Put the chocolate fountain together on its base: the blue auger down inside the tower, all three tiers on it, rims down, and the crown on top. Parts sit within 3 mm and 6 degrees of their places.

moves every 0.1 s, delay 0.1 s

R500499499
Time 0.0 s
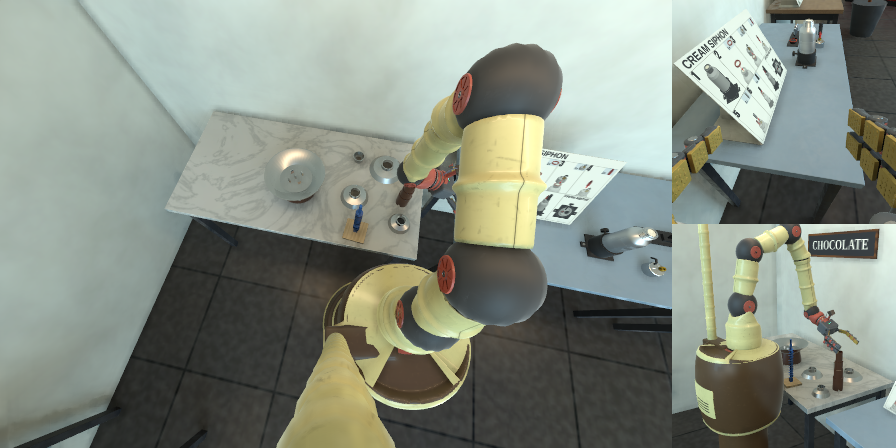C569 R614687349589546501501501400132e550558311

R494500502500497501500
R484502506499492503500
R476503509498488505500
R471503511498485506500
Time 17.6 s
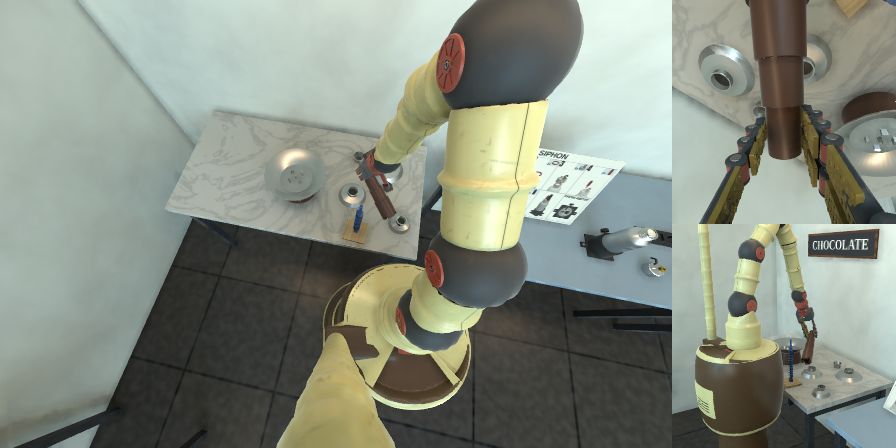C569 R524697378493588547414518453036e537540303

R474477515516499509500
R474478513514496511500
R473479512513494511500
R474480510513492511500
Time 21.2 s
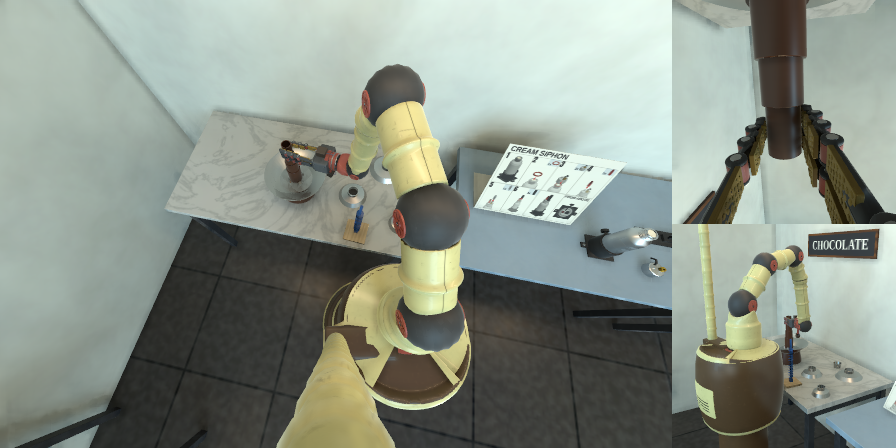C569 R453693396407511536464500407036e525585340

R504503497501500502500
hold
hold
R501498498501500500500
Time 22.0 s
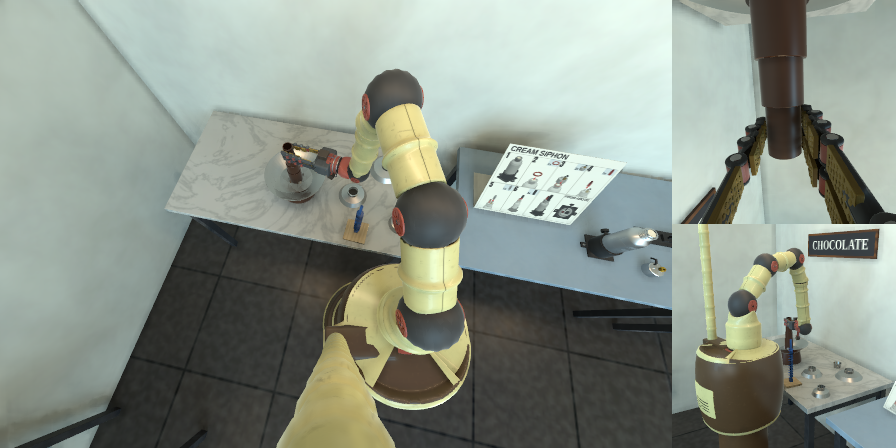C569 R454695396407509536464500407036e525588341

R501499499
hold
hold
hold
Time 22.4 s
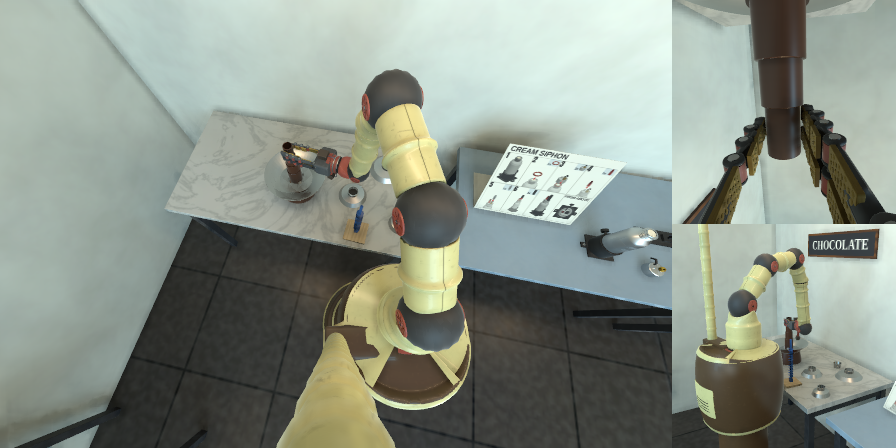C569 R454695396407509536464500407047e525588341

hold
hold
hold
hold
R511496495
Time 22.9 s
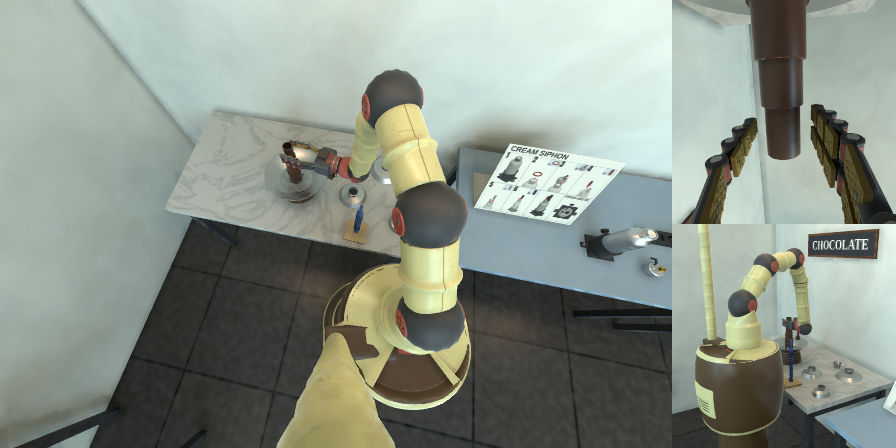C569 R454695396407509536464500407062e525588341

R523493490500500499526
R532491484500500495500
R534490480501499490500
R531490477501498486500
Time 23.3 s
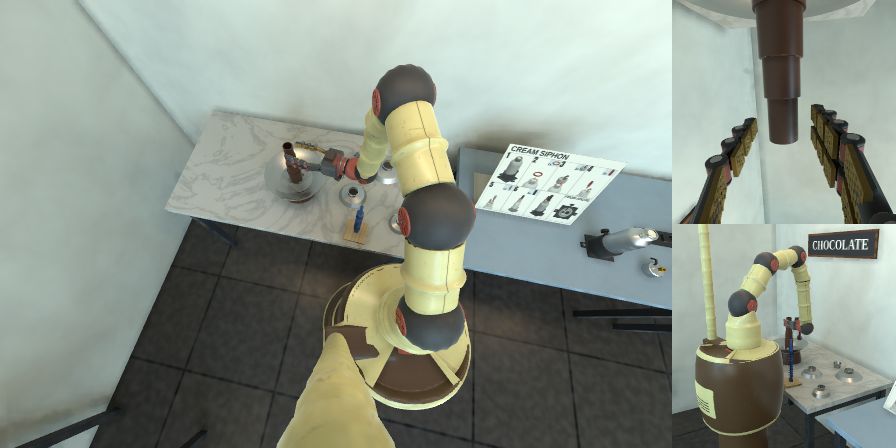C569 R462694392408512537463501407063e531584339

R526490477502497483500
R521491478504495482500
R518492479505494482500
R516493481505494483500
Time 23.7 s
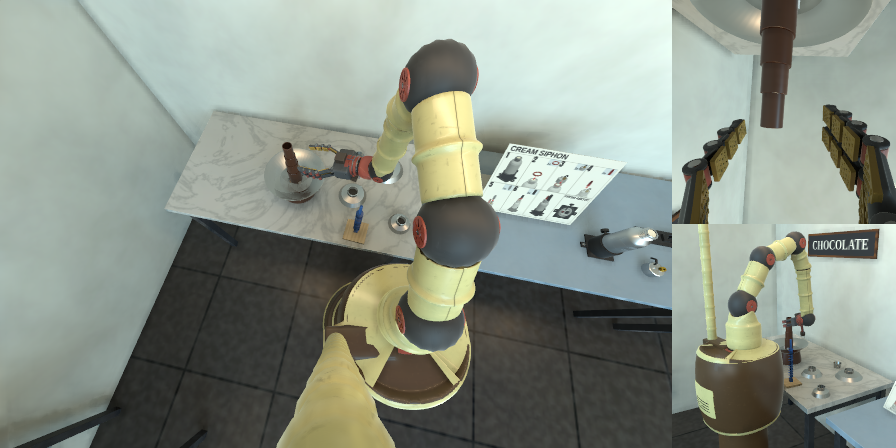C569 R473690383411532534469513406088e538568330

R515493482505494483500
R514493483506493483500
R513493483507492483500
R513494484507492484500
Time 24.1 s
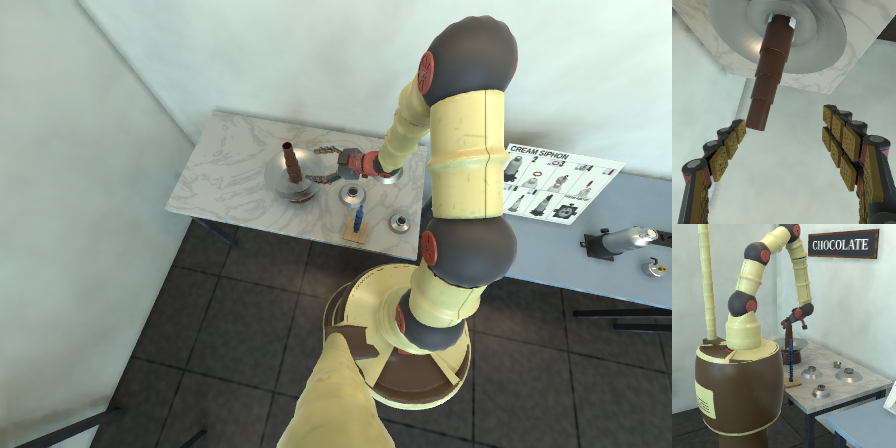C569 R480688375419551530483528406088e539555319

R512493485507493484500
R512493485507493484500
R511494484508492484500
R511494485508492485500
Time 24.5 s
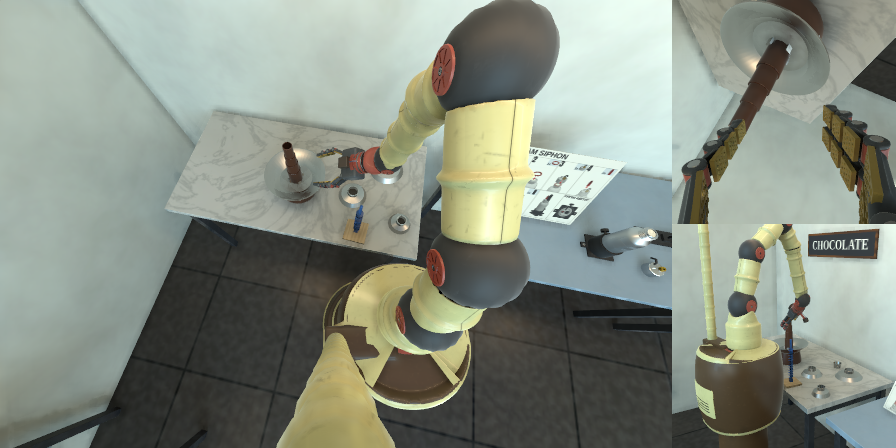C569 R485686369430566528501540408088e539545307

R511494485508492485500
R511494486508491485500
R510494486508491485500
R510495486508492486500
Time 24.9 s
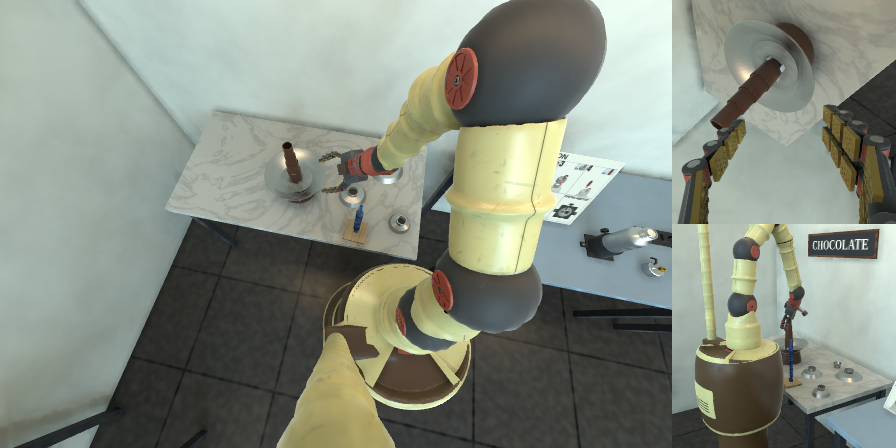C569 R489684363442576529522549416088e538538296

R510495486508492486500
R511495485508491486500e497490482
R511495485508491486500
R511495486508491486500
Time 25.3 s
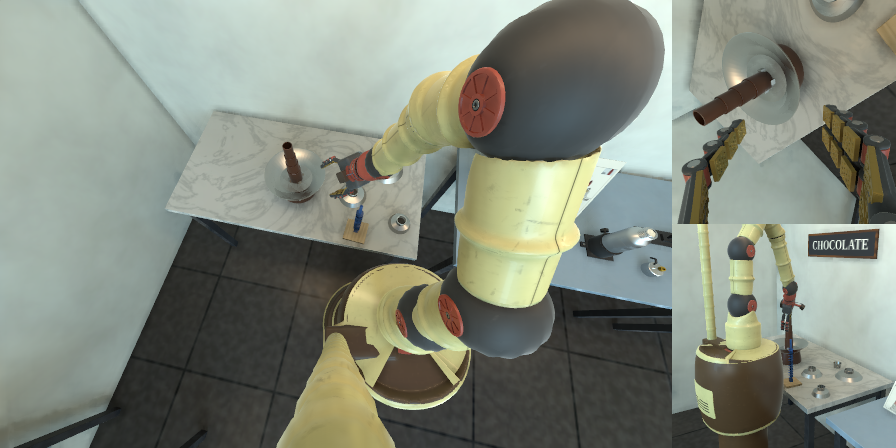C569 R494683358455583533544552427088e537534285

R511496486508491486500
R511495485508490486500
R511495485508490487500
R512495485508490487500
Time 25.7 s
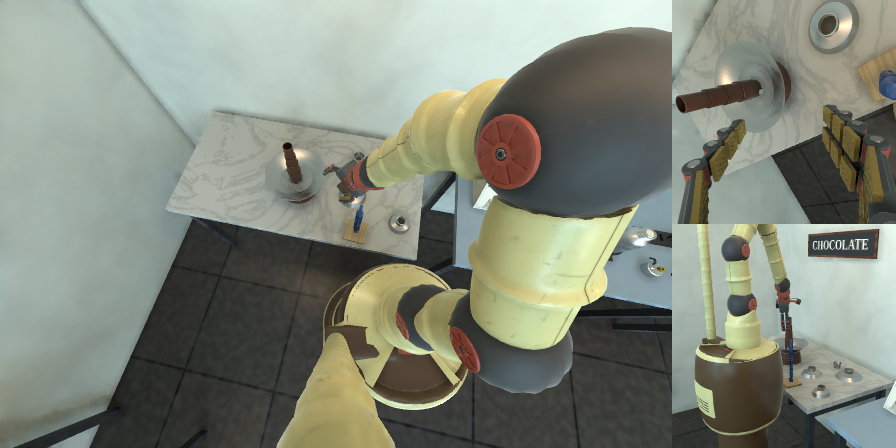C569 R498682352468587538564549441088e538533273

R512496485508490487500
R512497485509490487500
R513497484509490487500
R514497483508490487500
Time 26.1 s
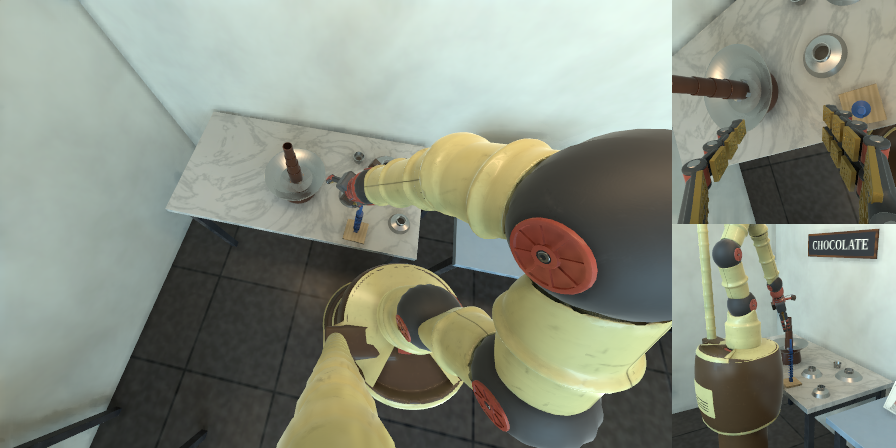C569 R503681346479586546581542459088e542536258

R514497484507490487500
R515500484507490487500
R516502483507489487500
R519504482506490487500
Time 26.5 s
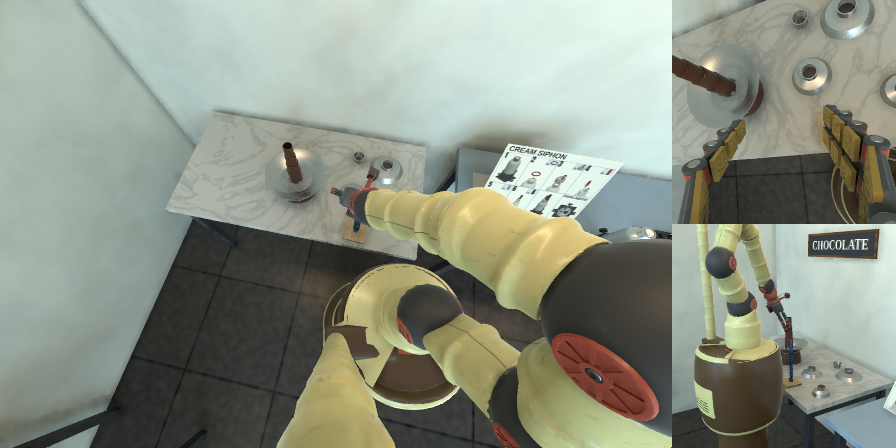C569 R509680340488584554593528477088e548542244

R521507483505490486500
R521514489502491486500
R519520494500493486500
R512519501500496491500
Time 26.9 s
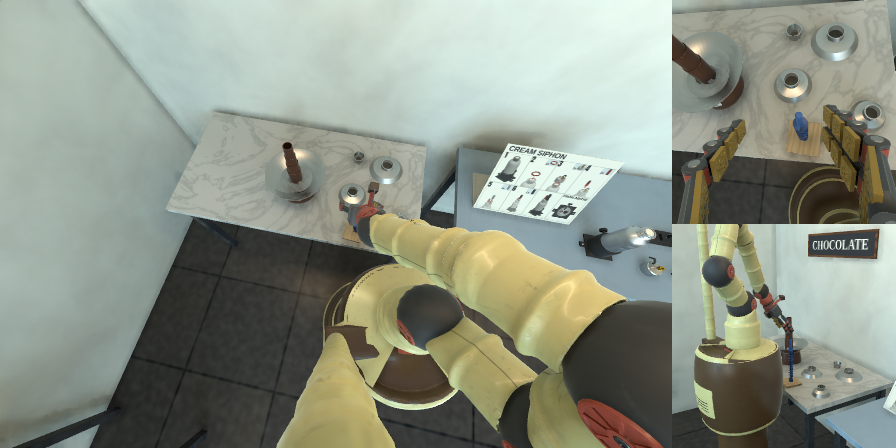C569 R517684334496581559599509494088e552547238

R505515506500498496500
R502507504
R502501500
R502498498500500500500
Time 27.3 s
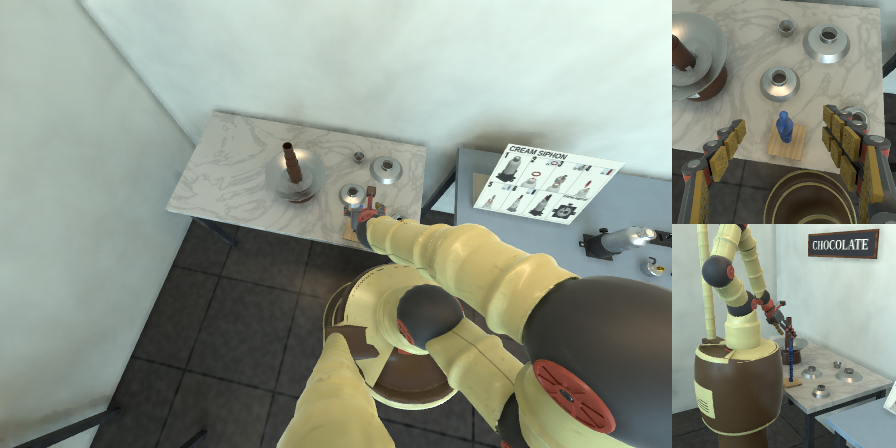C569 R520691335501581558600500498088e549551242

hold
hold
R500505505
R499511509500500500460
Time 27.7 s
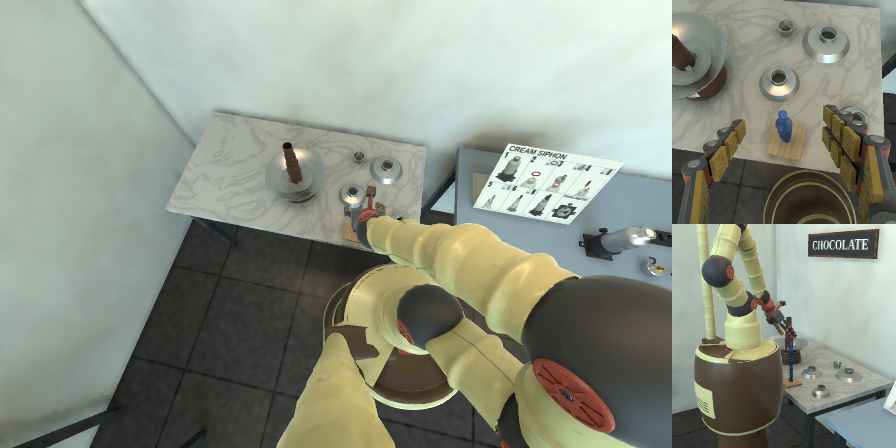C569 R520691335501581558600500498088e549551242

R500514510500500499460
R501513509500500500460
R501510507
R501507505501500500500
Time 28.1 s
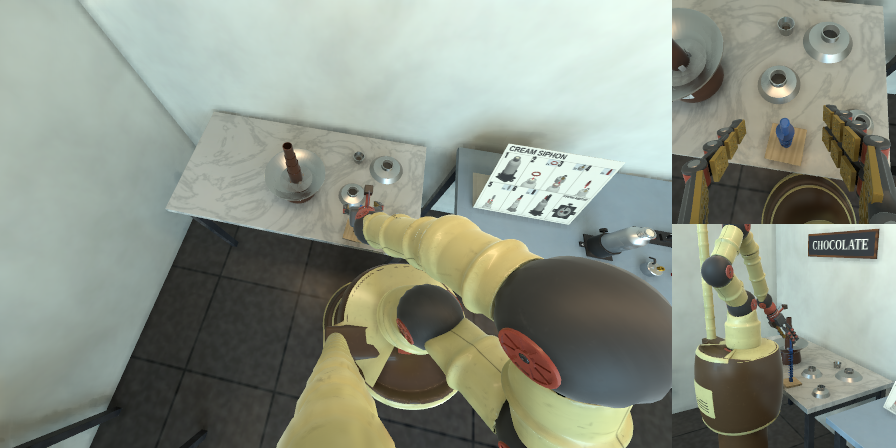C569 R520697340502582558600499498088e547555247

R502503502501500500460
R502500500500500500460
R501498499500500500460
R501499499500500500460
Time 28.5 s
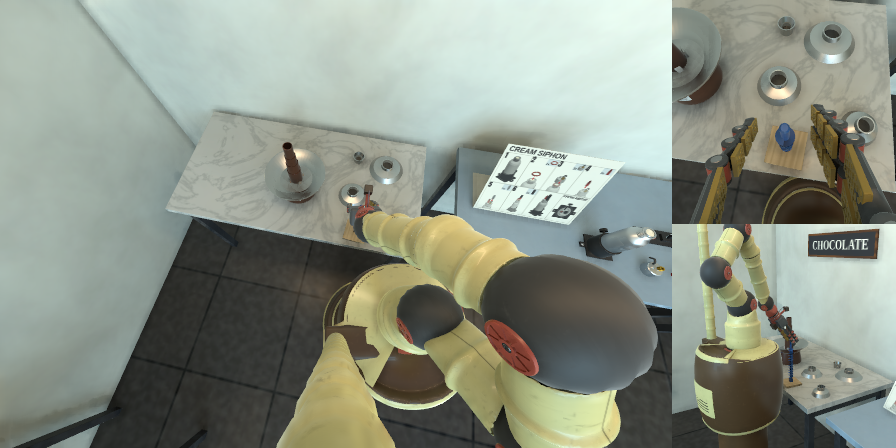C569 R520700341502581558600500498057e546558248

R501498500501500500460
R501498499500500500460
hold
R501499499
